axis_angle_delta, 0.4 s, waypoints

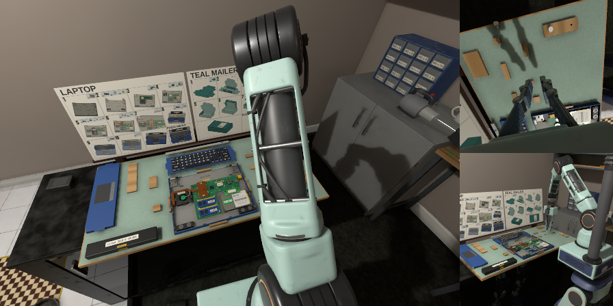R 509 -178 78, -1 0 -100, -99 -10 1, 22. Base. Camera -2 117 686, 68 -16 -72, -23 -97 0

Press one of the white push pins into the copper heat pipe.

position: 7.0 -14.3 -1.2; rotation: 0.01 -0.23 0.97 2.4
